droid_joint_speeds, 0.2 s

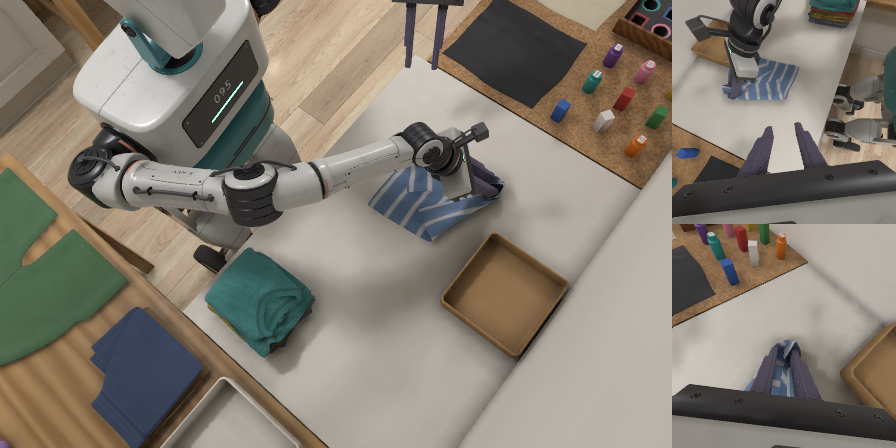R joints 104 -14 -119 52 -76 42 31, 631 179 27, 47 35 -81, 60 -80 -1, 25. L joints 112 78 -85 110 -61 89 -30, 408 285 171, 18 -44 -88, -93 -38 0, 40. Torso joints 219. Base. Camera 692 -330 1065, -26 25 -93, 85 52 -10

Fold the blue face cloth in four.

[0.21, 0.10, 0.10, 0.17, 0.06, 0.12, 0.02, 0.81, 0.00, 0.00, 0.00, 0.00, 0.00, 0.00, 0.00, 0.69, 0.000, 0.000, 0.000, 0.00]
